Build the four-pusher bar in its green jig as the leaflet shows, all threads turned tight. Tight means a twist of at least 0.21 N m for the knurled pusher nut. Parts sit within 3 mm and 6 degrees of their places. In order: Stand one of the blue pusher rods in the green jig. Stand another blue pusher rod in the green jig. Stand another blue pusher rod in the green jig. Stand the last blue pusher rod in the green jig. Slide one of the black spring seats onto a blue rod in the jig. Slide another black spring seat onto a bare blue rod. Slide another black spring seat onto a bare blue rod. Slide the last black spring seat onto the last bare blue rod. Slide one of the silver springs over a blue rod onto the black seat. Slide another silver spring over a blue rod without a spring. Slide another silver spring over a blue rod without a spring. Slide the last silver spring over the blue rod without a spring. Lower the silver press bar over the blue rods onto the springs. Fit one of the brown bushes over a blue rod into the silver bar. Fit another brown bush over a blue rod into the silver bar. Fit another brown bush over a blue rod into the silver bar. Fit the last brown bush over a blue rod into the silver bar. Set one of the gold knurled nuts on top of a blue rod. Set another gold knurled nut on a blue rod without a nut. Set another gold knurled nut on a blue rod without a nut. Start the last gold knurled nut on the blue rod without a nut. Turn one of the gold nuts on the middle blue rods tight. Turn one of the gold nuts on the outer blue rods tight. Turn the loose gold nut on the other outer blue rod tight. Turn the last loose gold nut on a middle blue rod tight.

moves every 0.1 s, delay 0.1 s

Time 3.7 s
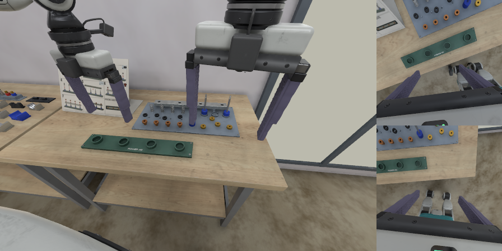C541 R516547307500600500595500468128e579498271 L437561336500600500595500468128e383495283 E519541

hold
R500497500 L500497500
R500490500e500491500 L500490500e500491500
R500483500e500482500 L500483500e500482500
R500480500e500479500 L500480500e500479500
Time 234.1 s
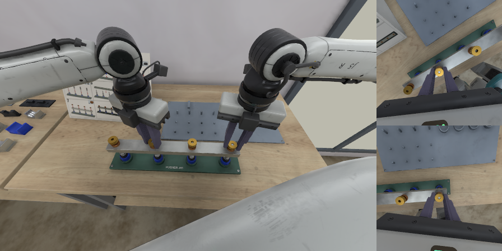C550 R530590310500600500589500455027e605528311 L469590312500600501580500440027e403528276 E480550

R499502500500553500500 L500502500500554500500
R499502500500554500500 L500502500500554500500
R499502500500554500500 L500502500500554500500e500500500
R499502500500554500500 L500502500500553500500
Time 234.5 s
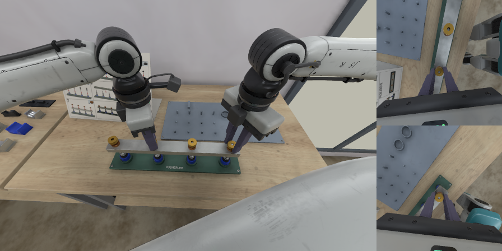C550 R530590310500600500529500404027e605528312 L469590312500600500511500401027e403529276 E480550

R499502500500554500500e501497500 L500502500500553500500
R499502500500553501500 L500502500500554501500
R499502500500553501500 L500502500500554501500
R499502500500554500500e501498500 L500502500500554500500
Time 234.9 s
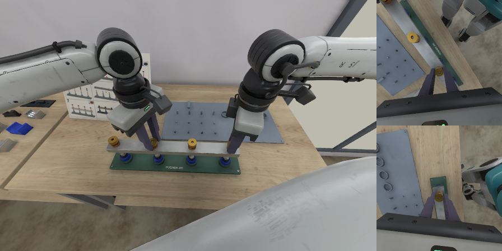C550 R530590310500600500451501413027e605527311 L469590312500600500436500424027e403531277 E480550

R499502500500554500500 L500502500500554500500
R499502500500554500500 L500502500500553500500
R499502501500554501500e501497499 L500502500500553501500e501500499
R500502501500554501500 L500502500500554501500
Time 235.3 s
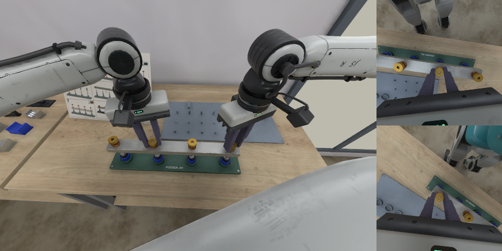C550 R530590310501600500403501477027e605526311 L469590312500600501400500494027e403532277 E480550

R500502501500554501500 L500502500499554501500
R499502500500550500500 L500502500499550500500
R499502500500531500500 L500502500500531500500
L500502500500511500500
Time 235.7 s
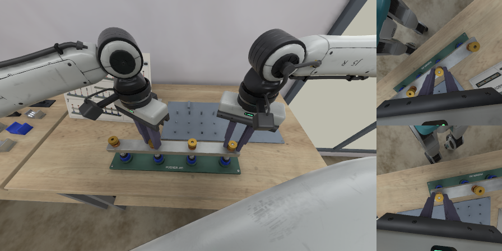C550 R530590310500600500413500549027e605525311 L469590312500600500423500563027e403533277 E480550

hold
hold
R500501501500500500510 L500501500500500500510
R500500501500497500508 L500500500500496500508
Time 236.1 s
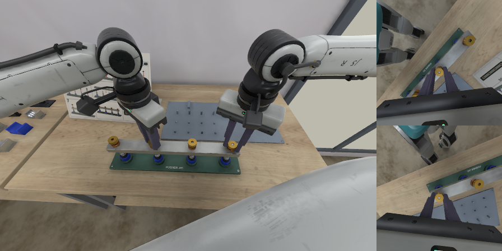C550 R530590310500600500415500552027e605525311 L469590312500600500426500567027e403533277 E480550

R500500501500478500500e501498499 L500500500500477500500e499496501
R500500500500457501500 L500500500500457500500
R500500499500448500500 L500500500500448500500
R500501500500447500500 L500500500500447500500
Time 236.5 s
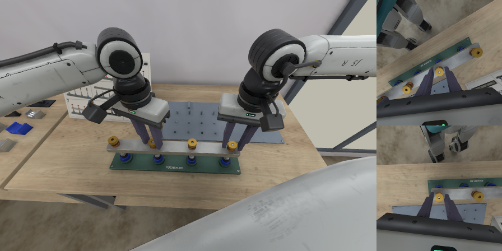C550 R530590310500600500400500501035e605526311 L469590312500600500402500519035e403532277 E480550

R500500500500447500500e500500500 L500500501500447500500e500496499
R500500500500447500500 L500500500500447500500
R500500500500446500500 L500500500500447500500
R500500500500446500500 L500501500500447500500
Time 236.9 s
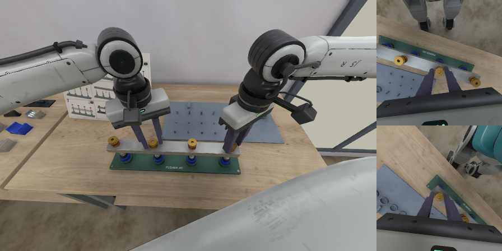C550 R530590310500600500431500428035e605527311 L469590312500600500419500442035e403531277 E480550

R500500500499447500500e500500500 L500500500500446500500e500496500
R500500500499447500500 L500500499500446500500
R500500500500447500500 L500500500500447500500
R500500500500447500500 L500500500500447500500
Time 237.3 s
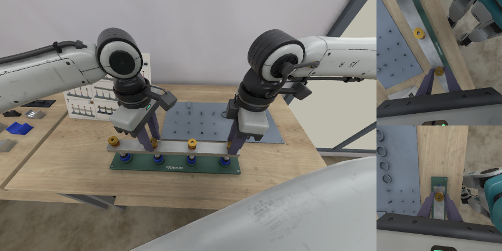C550 R530590310500600500504500400035e605528311 L469590312500600500487500401035e403530276 E480550

R500501500500446500500e500501500 L500500500500447500500e500496500
R500500500500446500500 L500500500500447500500
R500500500500447500500 L500500500500447500500
R500500500500447500500 L500500500500447500500e499495499
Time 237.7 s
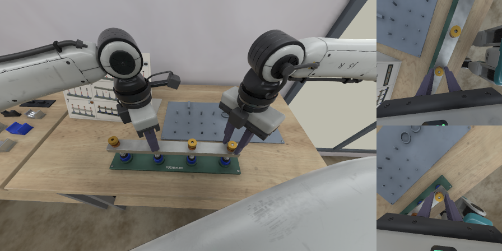C550 R530590310500600500576500435035e605529312 L469590312500600500563500422035e403529276 E480550

R500500500500447500500 L500500500500446500500
R500500500500447500500e499499500 L500500500500446500500
R500500500500447500500 L500500500500447500500
R500500501500447500500 L500500500500447500500
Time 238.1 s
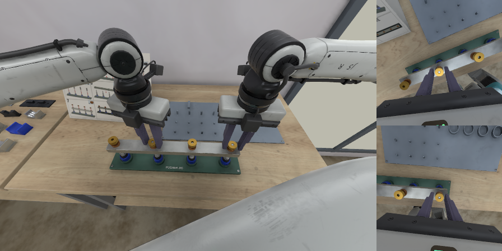C550 R530590310500600500600500510035e605529312 L469590312500600500600500492035e403527276 E480550

R500500500500446500500 L500500500500447499500
R500500500500450500500 L500500500501450499500e499496499
R500500500500469500500 L500500500500469500500
hold
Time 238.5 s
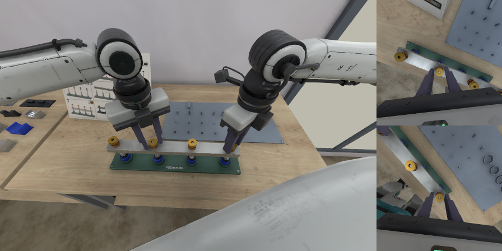C550 R530590310500600500572500570035e605530312 L469590312500600500583500556035e403526276 E480550

L500501500500499500500
hold
hold
R500500500500500500478 L500500500500500500478
hold
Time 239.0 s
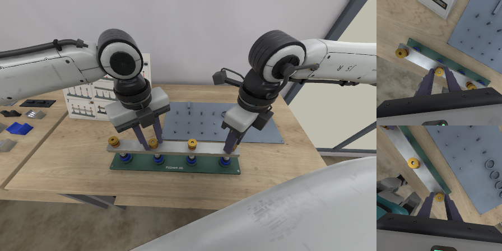C550 R530590310500600500571500570035e605530312 L469590312500600500582500557035e403526276 E480550

hold
hold
hold
hold
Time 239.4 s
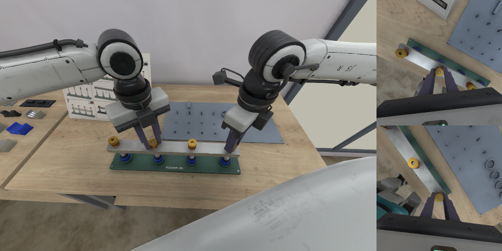C550 R530590310500600500571500571026e605530312 L469590312500600500582500557027e403526276 E480550

R500500500500504500500 L500500500500504500500
R500501500500523500500 L500500500500524500500
R500501500500544500500e498497500 L500501500500544500500
R500502500500554500500 L500501500500553500500
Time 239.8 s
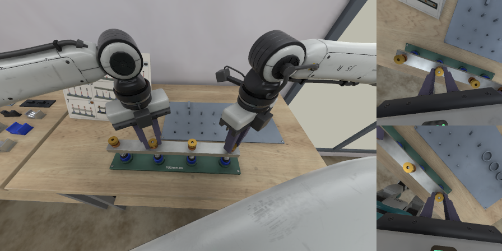C550 R530590310500600500591500542027e605530312 L469590312500600500597500525027e403527276 E480550

R500502500500556500500 L500501500500556500500e500501500
R500502500499556500500 L500501500500556501500
R500502500499556500500e501496499 L500501500500555501500
R500502499500556500500 L500501500500556500500
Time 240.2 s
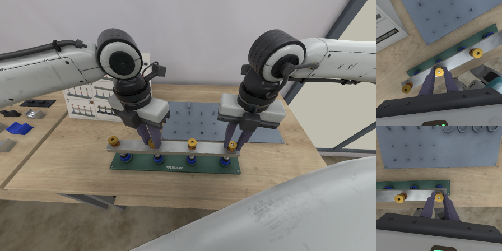C550 R530590310500600500592500460027e605528311 L469590312500600500583500444027e402528276 E480550

R499501499500556500500 L500501500500556500500
R499501500500555500500 L500501500500556501500
R499502500499555501500 L500501500500556501500e502499501
R499502500500556501500 L500501500500555501500
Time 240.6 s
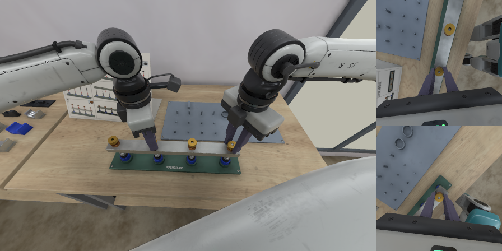C550 R530590310500600500531500405027e605528311 L469590312500600500513500401027e403529276 E480550

R499501500500556500500e500496500 L500501500500555500500
R499501500500556500500 L500501500500556500500
R499501500500556500500 L500501500500556500500
R499501501500556501500 L500501500500556500500
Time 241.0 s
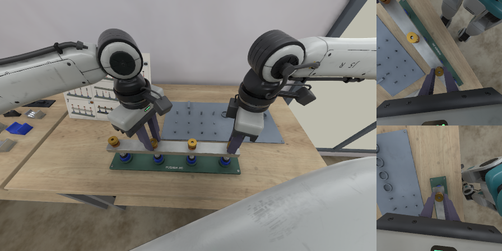C550 R530590310501600500449500414027e605527311 L469590312500600500435500424027e403531277 E480550

R499501501500553501500e502497498 L499501500500553500500
R500501500500533500500 L500500500500534500500
R500501500500512500500 L500500500
hold
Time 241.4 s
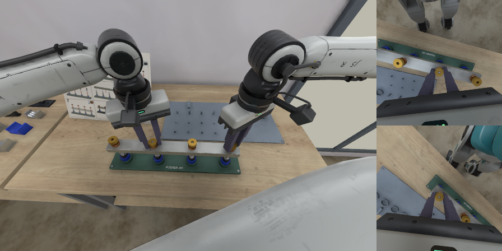C550 R530590310500600500414500449027e605526311 L469590312500600500406500465027e403532277 E480550

hold
R500501499499522500500 L500500501500522500500e500498500
R500501499499544500500 L500500501500544500500
R500501500500552500500 L500500500500552500500
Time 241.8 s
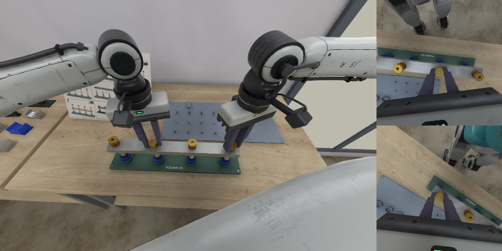C550 R530591310500600500402500479028e605526311 L469591312500600500400500496028e403532277 E480550

R500500500500549500500 L500500500500549500500
R499500500500530500500 L500500500500530500500
R499500500500511500500 L500500500500511500500
hold
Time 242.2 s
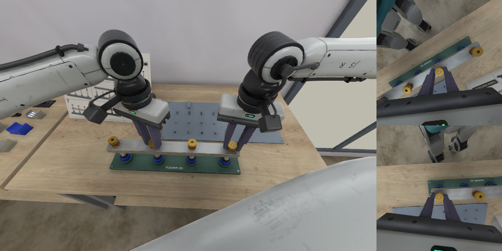C550 R530591310500600500403500525027e605526311 L469591312500600500409500541028e403533277 E480550

hold
R499500500500500500513 L499500500500500500513
hold
hold
hold
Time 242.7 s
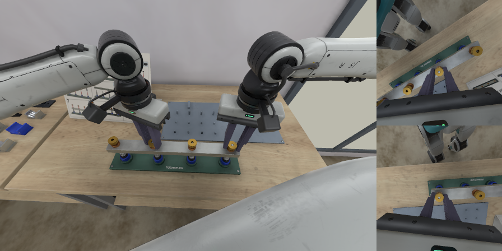C550 R530591310500600500403500525040e605526311 L469591312500600500409500542027e403533277 E480550

hold
hold
R500497500 L501498500
R500484500500498500500 L500485499500498500500
